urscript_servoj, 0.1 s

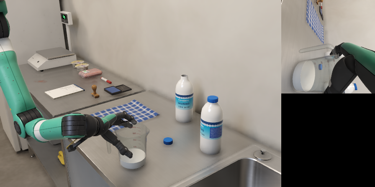R joints 79 23 90 69 -103 -120, 400 -504 1014, 68 -30 -67, 57 79 22, 119, tips 21 -21 147, 30 140 147, 6 142 148. Camera -92 -1353 1587, 50 78 -37, 83 -56 -5
servoj([1.3873, 0.4051, 1.5762, 1.2126, -1.7986, -2.1026])
rq_move(0)
set_thumb([0.021, -0.021, 0.147])
set_index([0.030, 0.140, 0.147])
set_middle([0.006, 0.142, 0.148])

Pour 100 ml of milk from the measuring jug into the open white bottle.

set_thumb([0.021, -0.012, 0.152])
set_index([0.030, 0.129, 0.154])
set_middle([0.006, 0.130, 0.154])
